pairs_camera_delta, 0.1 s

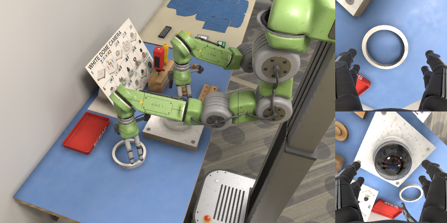R 49 -65 1262, -2 70 72, 28 70 -66, 122, tips 18 -69 147, 18 69 147, -18 69 147, -18 -69 147. L -148 130 1189, -1 69 72, 41 66 -62, 126, tips 19 76 145, 18 -76 145, -18 -76 145, -18 76 145. Base. Camera 1042, 2 -69 -72

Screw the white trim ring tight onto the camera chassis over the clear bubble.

R: position x=+5 y=-38 z=+14 rotation rx=+0.3 ry=+4.3 rz=+3.5 grip=-1 thumb thumb_x=+0 thumb_y=+0 thumb_z=+0 index index_x=+0 index_y=+0 index_z=+0 middle middle_x=+0 middle_y=+0 middle_z=+0 ring ring_x=+0 ring_y=+0 ring_z=+0 | L: position x=-7 y=+10 z=+29 rotation rx=+0.2 ry=-1.3 rz=-0.8 thumb thumb_x=+0 thumb_y=+10 thumb_z=-5 index index_x=+0 index_y=-8 index_z=-4 middle middle_x=+0 middle_y=-7 middle_z=-4 ring ring_x=+0 ring_y=+8 ring_z=-4 | base forward=+0 left=+0 turn_left=+0.0
